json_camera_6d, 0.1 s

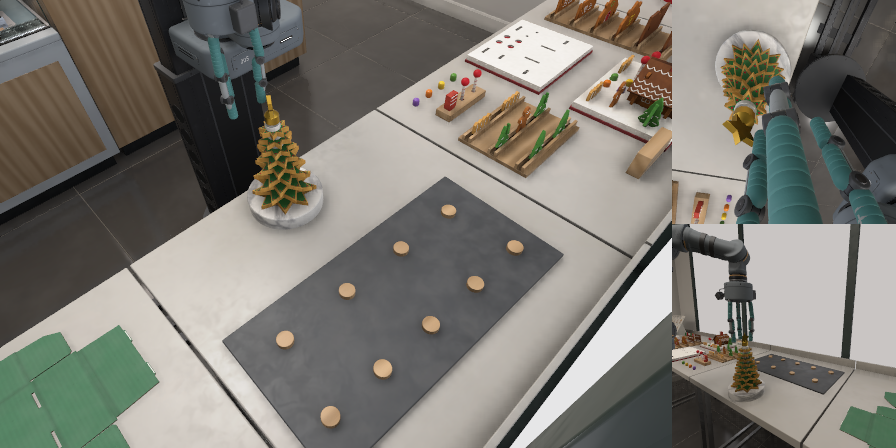R -166 -219 799, 4 65 76, -97 21 -13, 56. Base. Camera 725, -3 -64 -77
{"arm": {"position": [-0.166, -0.219, 0.799], "rotation": [0.243, 0.734, -0.635, -0.969, 0.207, -0.131], "gripper": 0.056}, "base": [0.000, 0.000, 0.000]}

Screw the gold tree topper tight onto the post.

{"arm": {"position": [-0.147, -0.223, 0.801], "rotation": [0.245, 0.737, -0.630, -0.969, 0.209, -0.131], "gripper": 0.056}, "base": [0.000, 0.000, 0.000]}
